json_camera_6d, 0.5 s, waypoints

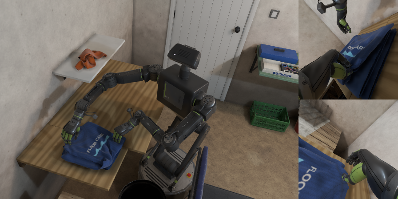R -465 247 1495, -19 85 49, -40 39 -83, 40, tips 15 19 124, 21 74 125, 4 74 125, -12 75 122, -27 77 109. L -219 259 1620, -39 82 41, 74 1 68, 0, tips 15 -37 125, 22 -52 126, 3 -52 126, -13 -48 122, -28 -49 109. Base. Camera 1327, 7 -76 -65
{"right": {"position": [-0.465, 0.247, 1.495], "rotation": [0.896, 0.358, -0.263, -0.399, 0.391, -0.829], "gripper": 0.040, "thumb": [0.015, 0.019, 0.124], "index": [0.021, 0.074, 0.125], "middle": [0.004, 0.074, 0.125], "ring": [-0.012, 0.075, 0.122], "little": [-0.027, 0.077, 0.109]}, "left": {"position": [-0.219, 0.259, 1.620], "rotation": [-0.552, -0.567, 0.611, 0.737, 0.010, 0.676], "gripper": 0.000, "thumb": [0.015, -0.037, 0.125], "index": [0.022, -0.052, 0.126], "middle": [0.003, -0.052, 0.126], "ring": [-0.013, -0.048, 0.122], "little": [-0.028, -0.049, 0.109]}, "base": [0.000, 0.000, 0.000]}

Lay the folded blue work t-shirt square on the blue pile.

{"right": {"position": [-0.465, 0.247, 1.495], "rotation": [0.896, 0.358, -0.263, -0.400, 0.391, -0.829], "gripper": 0.040, "thumb": [0.015, 0.019, 0.124], "index": [0.021, 0.074, 0.125], "middle": [0.004, 0.074, 0.125], "ring": [-0.012, 0.074, 0.122], "little": [-0.027, 0.077, 0.109]}, "left": {"position": [-0.213, 0.241, 1.616], "rotation": [-0.554, -0.566, 0.611, 0.737, 0.009, 0.676], "gripper": 0.000, "thumb": [0.021, -0.083, 0.097], "index": [0.019, -0.025, 0.112], "middle": [0.005, -0.039, 0.119], "ring": [-0.013, -0.048, 0.122], "little": [-0.028, -0.049, 0.109]}, "base": [0.000, 0.000, 0.000]}
